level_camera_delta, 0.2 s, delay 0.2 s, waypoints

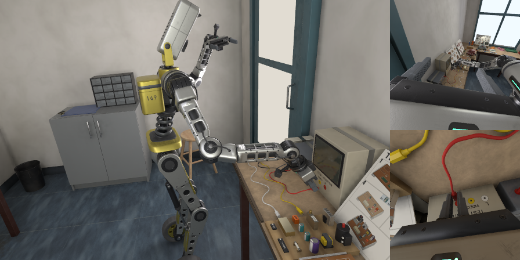R 420 611 818, 53 85 4, -8 0 100, 11. L 166 79 1422, 36 12 -92, -93 16 -34, 110. Base. Camera 666, -3 37 93, 100 9 0

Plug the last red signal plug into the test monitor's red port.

R506500501500501500489 L500500500 B500500500
